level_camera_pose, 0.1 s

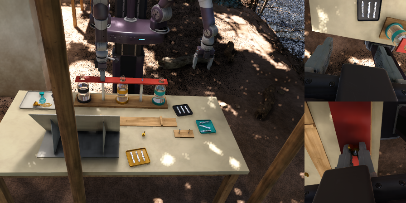R -225 873 1299, 1 100 0, -16 0 99, 16. L 373 733 1299, 0 100 0, -100 0 -9, 82. Base. Camera 1071, 6 62 78, 100 -10 0
R444718575501600500484500599016 L593683575500600500400500491082 B500500500

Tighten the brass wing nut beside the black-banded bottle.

R444718575500600500482500598000
